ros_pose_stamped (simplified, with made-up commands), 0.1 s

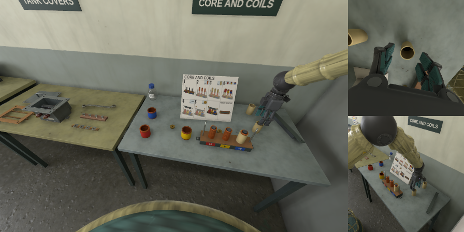R 764 -375 105, 0 0 -100, -100 1 0, 64. Base. Camera 132 14 641, 72 13 -68, 18 -98 0
pose: {position: {x: 0.7641, y: -0.3753, z: 0.1053}, orientation: {x: 0.703, y: -0.712, z: -0.001, w: 0.001}}
gripper: {position: 0.0644}
base: {forward: 0.0000, left: 0.0000, turn_left: 0.000}

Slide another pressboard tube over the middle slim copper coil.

pose: {position: {x: 0.7611, y: -0.3752, z: 0.0890}, orientation: {x: 0.703, y: -0.712, z: -0.001, w: 0.001}}
base: {forward: -0.0001, left: 0.0000, turn_left: 0.000}
